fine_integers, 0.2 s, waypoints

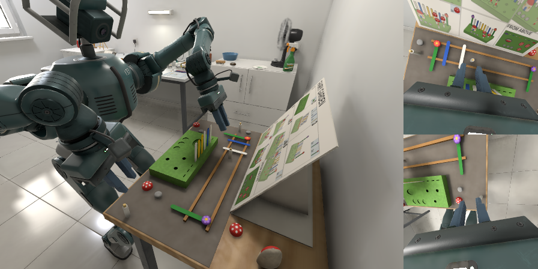R 401 -262 132, 10 26 -96, 16 -96 -24, 24. L 503 73 124, 45 1 -89, 3 -100 1, 23. Base. Camera 671 -448 432, -37 76 -54, 90 44 0
40120,-26210,13222,-28773,-2080,-1792,2400,50266,7258,12421,30543,522,7320,2300,0,0,0

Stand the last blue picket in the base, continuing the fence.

40138,-26209,13240,-28779,-2079,-1780,2400,52607,10929,9893,31325,374,2630,2300,3,-3,0
